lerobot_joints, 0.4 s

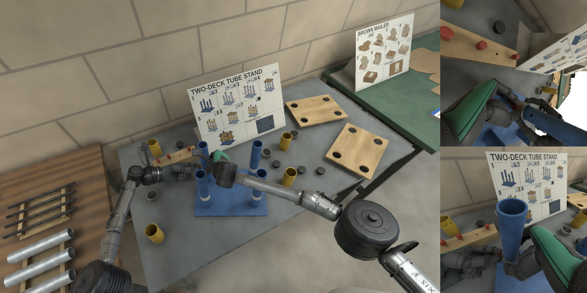R joints 88 -18 -95 50 -136 56 -67, 590 270 98, 10 53 -84, 95 -30 -7, 38, tips 15 19 124, 24 71 125, 6 71 125, -10 43 56, -22 42 51. L joints 45 54 -37 60 127 -66 45, 586 310 89, 3 -100 1, -64 -1 77, 7, tips 15 -34 125, 24 -55 126, 6 -56 125, -10 -42 56, -22 -42 51. Torso joints 212. Base. Camera 172 164 770, 61 8 -79, 7 -100 -4
{"right_j1.pos": 88.3, "right_j2.pos": -17.8, "right_j3.pos": -95.3, "right_j4.pos": 49.6, "right_j5.pos": -135.7, "right_j6.pos": 55.8, "right_j7.pos": -67.2, "right_grip.pos": 39, "right_thumb_x.pos": 15.2, "right_thumb_y.pos": 18.5, "right_thumb_z.pos": 124.4, "right_index_x.pos": 23.6, "right_index_y.pos": 71.1, "right_index_z.pos": 125.4, "right_middle_x.pos": 6.1, "right_middle_y.pos": 71.5, "right_middle_z.pos": 125.5, "right_ring_x.pos": -10.0, "right_ring_y.pos": 43.2, "right_ring_z.pos": 55.8, "right_little_x.pos": -22.0, "right_little_y.pos": 41.6, "right_little_z.pos": 50.6, "left_j1.pos": 45.1, "left_j2.pos": 53.7, "left_j3.pos": -36.9, "left_j4.pos": 60.0, "left_j5.pos": 127.4, "left_j6.pos": -66.0, "left_j7.pos": 44.9, "left_grip.pos": 7, "left_thumb_x.pos": 15.1, "left_thumb_y.pos": -34.2, "left_thumb_z.pos": 124.6, "left_index_x.pos": 24.2, "left_index_y.pos": -55.4, "left_index_z.pos": 125.9, "left_middle_x.pos": 6.5, "left_middle_y.pos": -56.0, "left_middle_z.pos": 125.2, "left_ring_x.pos": -10.0, "left_ring_y.pos": -42.5, "left_ring_z.pos": 56.1, "left_little_x.pos": -21.7, "left_little_y.pos": -41.8, "left_little_z.pos": 51.1, "t1.pos": 212.2, "forward.pos": 0.0, "left.pos": 0.0, "turn_left.pos": 0.0}

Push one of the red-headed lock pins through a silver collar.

{"right_j1.pos": 88.3, "right_j2.pos": -17.8, "right_j3.pos": -95.3, "right_j4.pos": 49.6, "right_j5.pos": -135.6, "right_j6.pos": 55.8, "right_j7.pos": -67.2, "right_grip.pos": 47, "right_thumb_x.pos": 16.1, "right_thumb_y.pos": 13.9, "right_thumb_z.pos": 124.4, "right_index_x.pos": 23.6, "right_index_y.pos": 76.2, "right_index_z.pos": 125.4, "right_middle_x.pos": 6.1, "right_middle_y.pos": 76.5, "right_middle_z.pos": 125.3, "right_ring_x.pos": -10.1, "right_ring_y.pos": 43.4, "right_ring_z.pos": 55.7, "right_little_x.pos": -21.7, "right_little_y.pos": 41.6, "right_little_z.pos": 50.5, "left_j1.pos": 45.1, "left_j2.pos": 53.7, "left_j3.pos": -36.9, "left_j4.pos": 60.0, "left_j5.pos": 127.4, "left_j6.pos": -66.0, "left_j7.pos": 44.9, "left_grip.pos": 15, "left_thumb_x.pos": 15.1, "left_thumb_y.pos": -29.7, "left_thumb_z.pos": 124.6, "left_index_x.pos": 24.4, "left_index_y.pos": -61.1, "left_index_z.pos": 126.0, "left_middle_x.pos": 6.5, "left_middle_y.pos": -62.0, "left_middle_z.pos": 125.3, "left_ring_x.pos": -10.6, "left_ring_y.pos": -42.0, "left_ring_z.pos": 56.6, "left_little_x.pos": -21.1, "left_little_y.pos": -41.0, "left_little_z.pos": 51.8, "t1.pos": 212.2, "forward.pos": 0.0, "left.pos": 0.0, "turn_left.pos": 0.0}
